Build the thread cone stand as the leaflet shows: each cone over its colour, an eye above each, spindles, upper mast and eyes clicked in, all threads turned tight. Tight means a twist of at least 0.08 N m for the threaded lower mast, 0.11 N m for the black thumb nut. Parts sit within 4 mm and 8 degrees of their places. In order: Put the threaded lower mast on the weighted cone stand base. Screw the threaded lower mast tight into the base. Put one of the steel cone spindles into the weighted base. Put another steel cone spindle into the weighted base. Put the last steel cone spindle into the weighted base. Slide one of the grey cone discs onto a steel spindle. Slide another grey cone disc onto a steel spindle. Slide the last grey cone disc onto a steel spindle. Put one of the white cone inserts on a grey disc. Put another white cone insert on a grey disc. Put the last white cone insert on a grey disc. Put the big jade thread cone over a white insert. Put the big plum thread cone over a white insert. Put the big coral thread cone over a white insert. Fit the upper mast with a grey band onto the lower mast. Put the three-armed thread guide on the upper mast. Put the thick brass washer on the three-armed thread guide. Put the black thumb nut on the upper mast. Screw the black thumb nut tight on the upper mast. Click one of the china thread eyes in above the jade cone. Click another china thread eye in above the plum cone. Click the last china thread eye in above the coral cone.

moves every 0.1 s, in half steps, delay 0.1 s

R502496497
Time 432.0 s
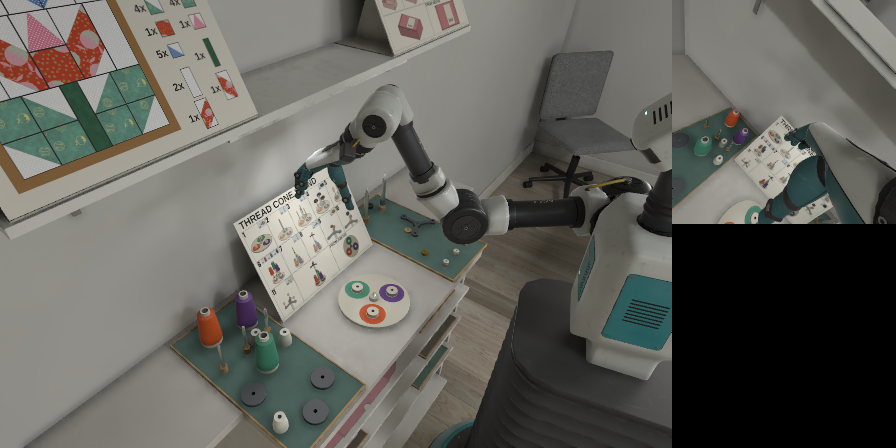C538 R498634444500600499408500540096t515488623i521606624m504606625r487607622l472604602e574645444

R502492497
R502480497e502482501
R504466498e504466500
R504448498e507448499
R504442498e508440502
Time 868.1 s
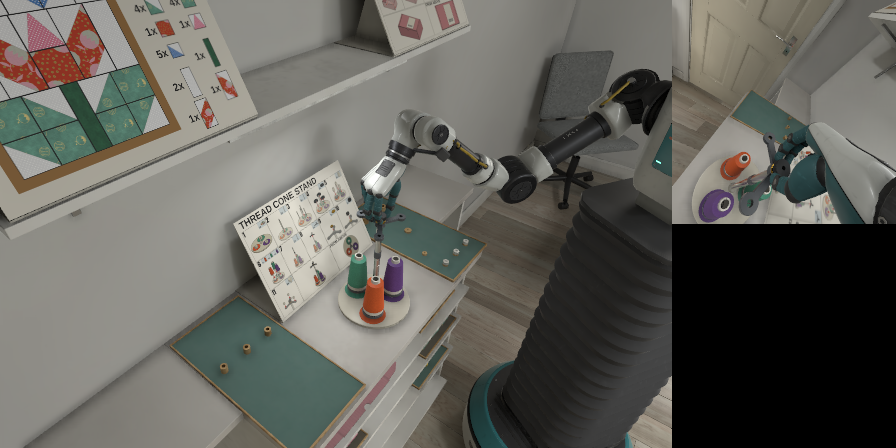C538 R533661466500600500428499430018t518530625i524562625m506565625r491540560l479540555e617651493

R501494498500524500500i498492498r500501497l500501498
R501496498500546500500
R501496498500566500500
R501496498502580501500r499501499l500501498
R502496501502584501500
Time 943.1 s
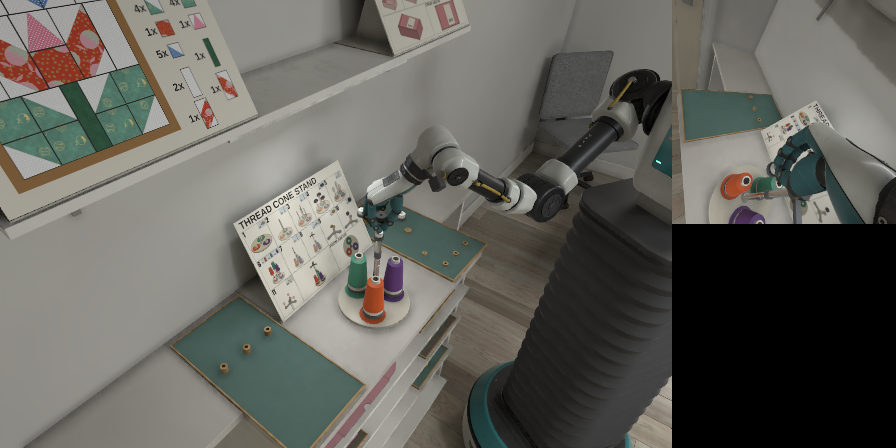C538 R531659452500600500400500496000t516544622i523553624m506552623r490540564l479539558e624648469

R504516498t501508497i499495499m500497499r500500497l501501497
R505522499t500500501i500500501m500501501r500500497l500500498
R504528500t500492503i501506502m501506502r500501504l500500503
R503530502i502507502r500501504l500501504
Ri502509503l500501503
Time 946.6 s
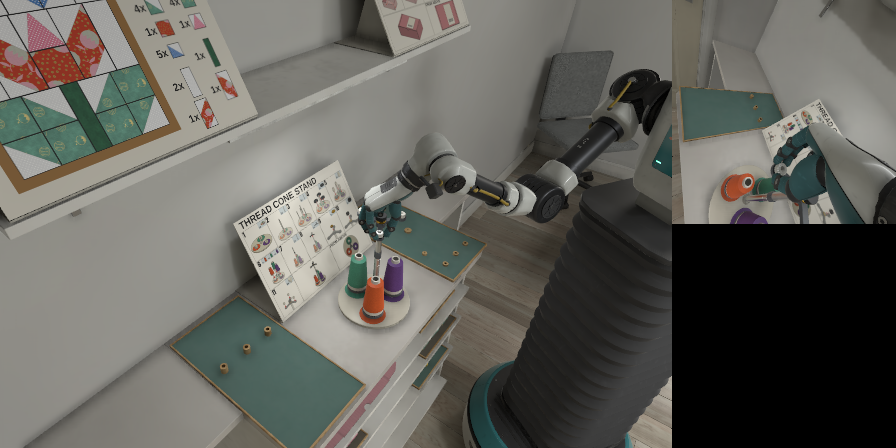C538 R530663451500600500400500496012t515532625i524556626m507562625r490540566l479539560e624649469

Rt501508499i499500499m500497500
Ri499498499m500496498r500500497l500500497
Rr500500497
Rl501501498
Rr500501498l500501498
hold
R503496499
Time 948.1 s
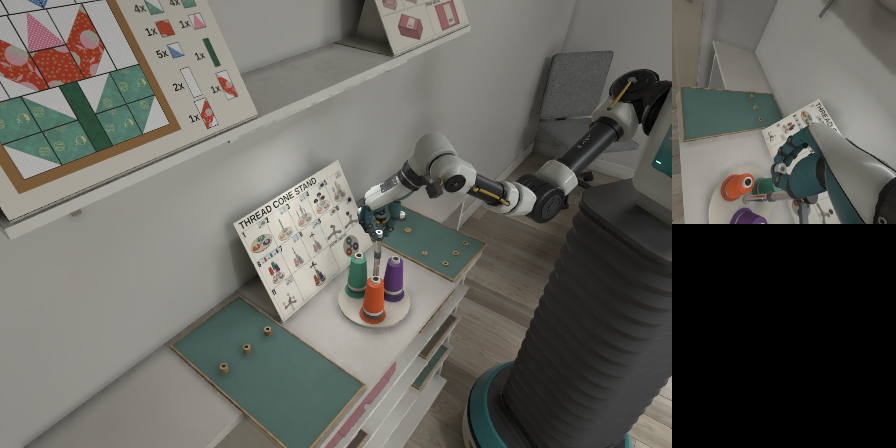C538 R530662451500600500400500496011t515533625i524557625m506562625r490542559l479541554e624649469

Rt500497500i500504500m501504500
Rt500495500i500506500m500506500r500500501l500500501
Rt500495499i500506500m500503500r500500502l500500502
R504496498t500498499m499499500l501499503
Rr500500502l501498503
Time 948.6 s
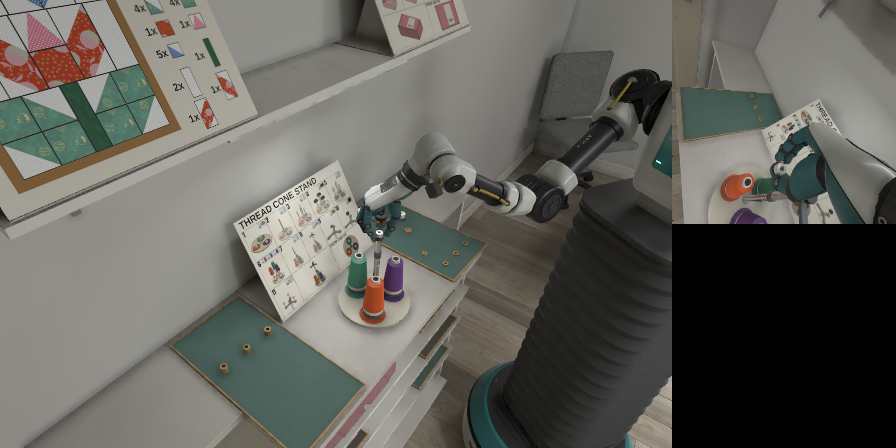C538 R530662452500600500400500496022t515528625i524564625m507567626r490541561l478540556e624649469

Rr500500502l500499503
Rr500500502l500500502
R503492499r500500502
R503478499r500500502
R509462500
R530458508
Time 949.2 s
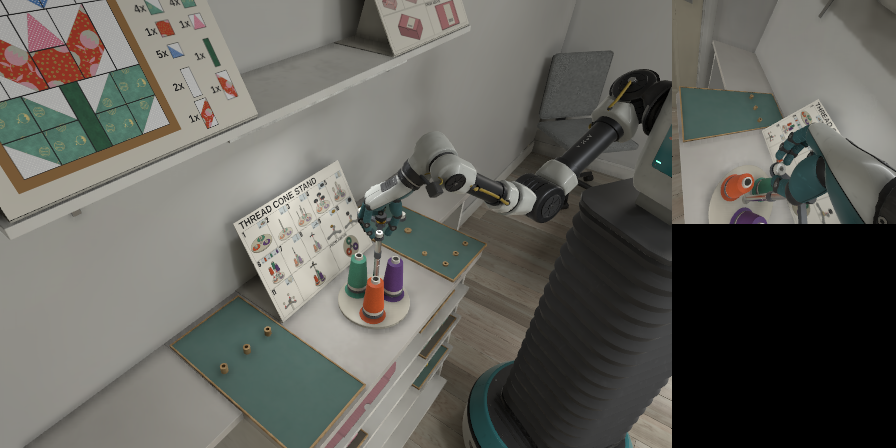C538 R530660452500600500400500496021t515528624i524565625m506565625r490541565l479539559e623648469

R555466517
R574484524
R579498527
R574508524
R563510522
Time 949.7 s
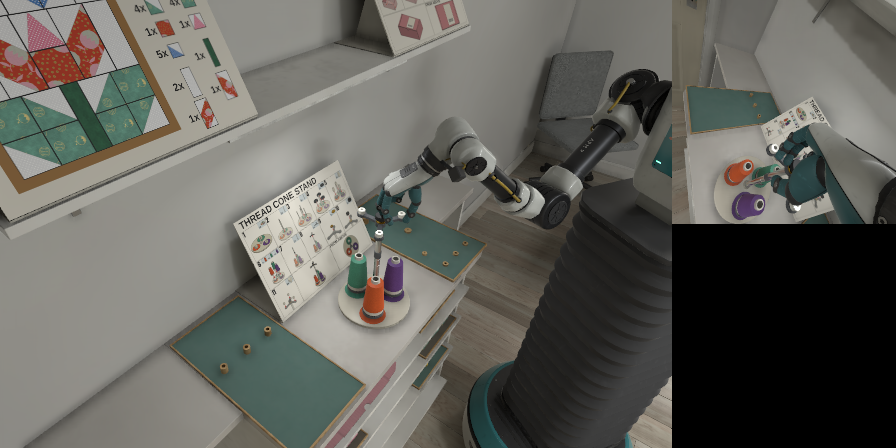C538 R545656457499600500400499496021t515528624i524565625m506565625r490541566l479539559e632656468

R549508514
R540506511
R524502507
hold
hold
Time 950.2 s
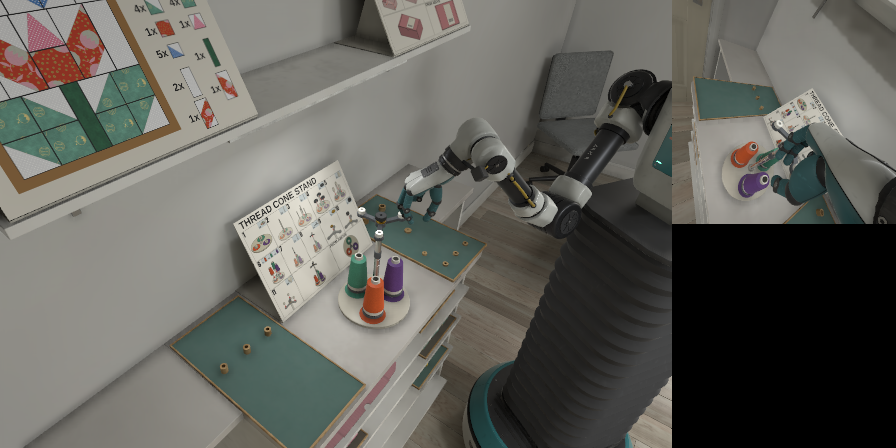C538 R554658460500600500400500496021t515528624i524565625m506565625r490541566l479539559e637661468

hold
hold
R504496498
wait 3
R517496526
R533498556
R542500579
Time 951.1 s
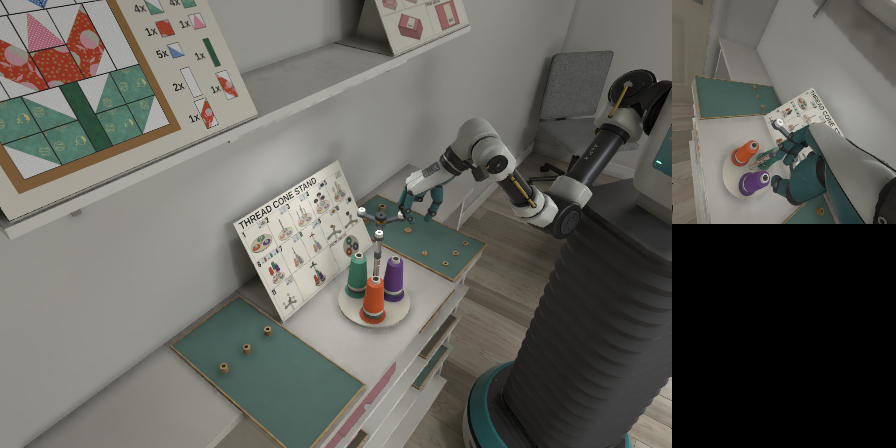C538 R556658463500600500400500496021t515528624i524565625m506565625r490541566l479539559e638663471

R545502583t500494500i500506500m500507500
R546504586t500482500i500518500m500519500
R544508585t500471500i500529500m500529500
R540512583t500467499i500534499m500533500
R539514582t500476498m500523499
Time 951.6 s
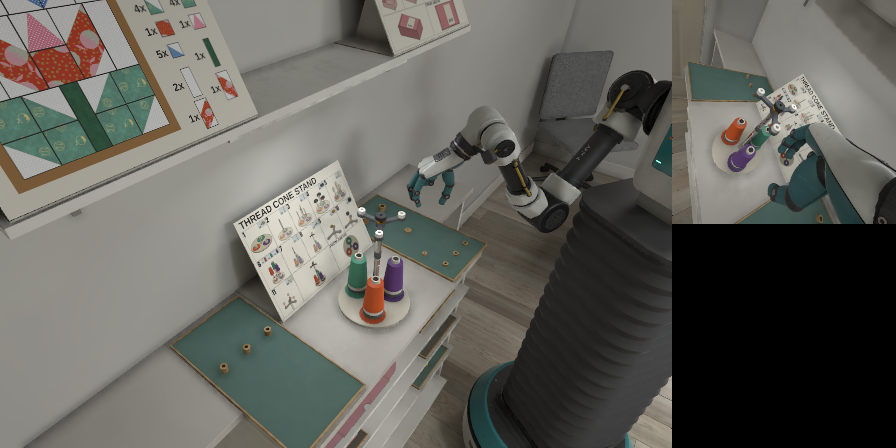C538 R566660484500600500400500496068t515506625i524589626m506589626r490541566l479539559e641672495

R535512573m500512499
R528510560
R517504535
hold
R502496497
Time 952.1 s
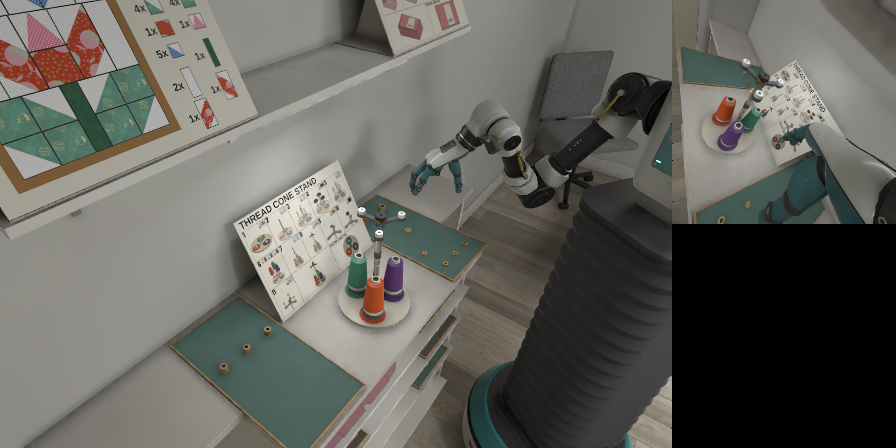C538 R572663499500600500400500496096t515488623i524605625m506606625r490541566l479539559e646672521

hold
hold
hold
hold
hold
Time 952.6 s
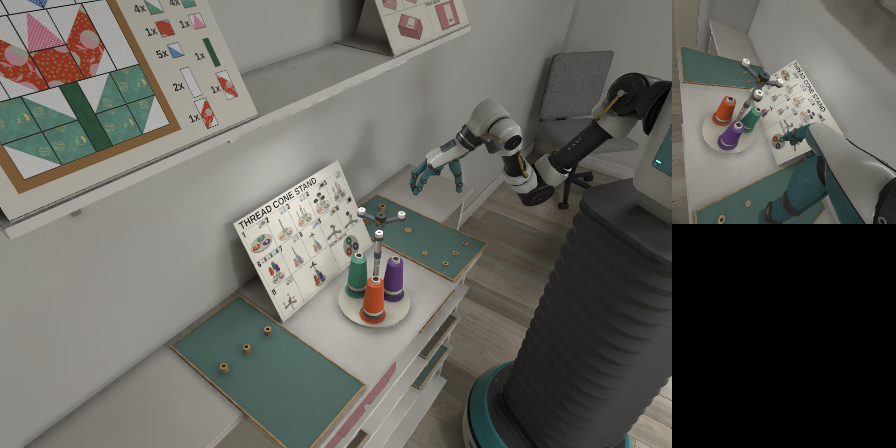C538 R572663499500600500400500496096t515488623i524605625m506606625r490541566l479539559e646672521

hold
hold
hold
hold
hold
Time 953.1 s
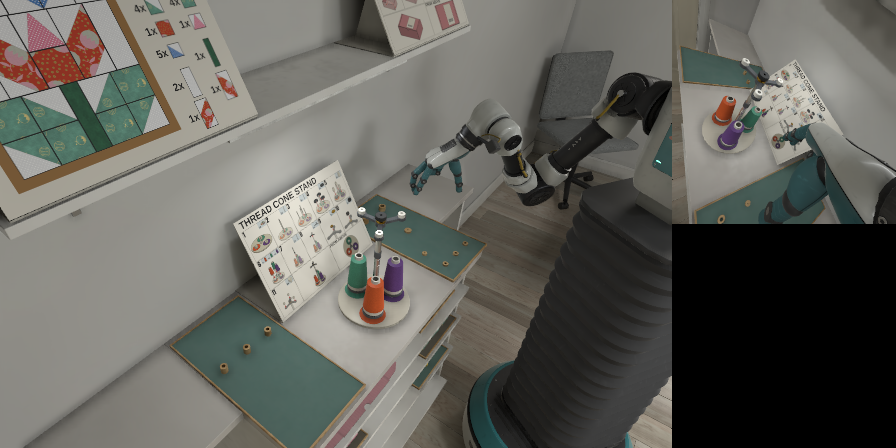C538 R572663499500600500400500496096t515488623i524605625m506606625r490541566l479539559e646672521

hold
hold
hold
hold
hold
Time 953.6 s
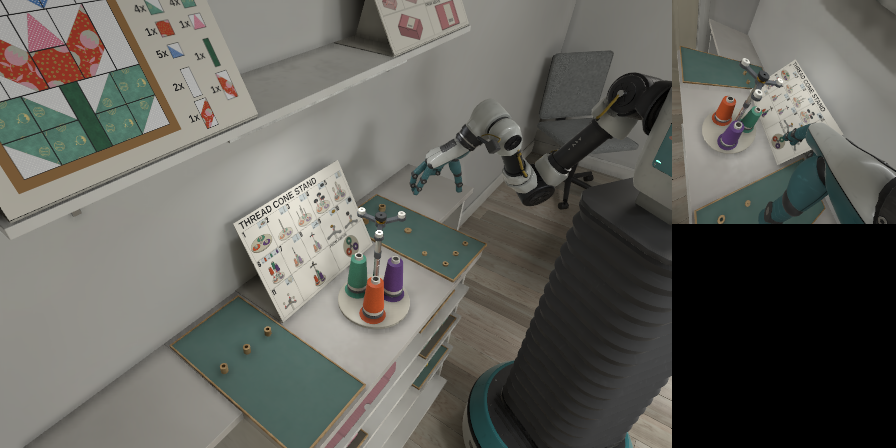C538 R572663499500600500400500496096t515488623i524605625m506606625r490541566l479539559e646672521

done
